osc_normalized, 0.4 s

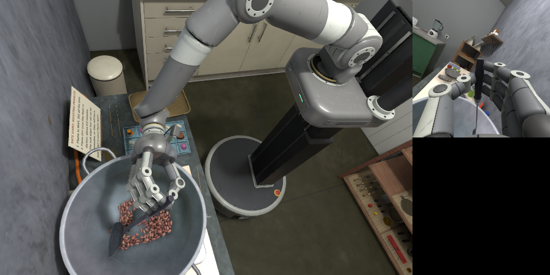R 615 379 424, -6 99 15, 86 -3 50, 9, tips 0 -22 175, 30 11 178, 0 11 178, -30 10 177. Base. Camera 615 505 950, -21 -47 -86, -98 11 18

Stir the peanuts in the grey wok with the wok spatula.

[-0.201, -0.005, 0.018, -0.071, 0.230, 0.034, 1.00, 0.000, 0.000, 0.000, 0.000, 0.000, 0.000, 0.000, 0.000, 0.000, 0.000, 0.000, 0.000, 0.000, 0.000, 0.000]
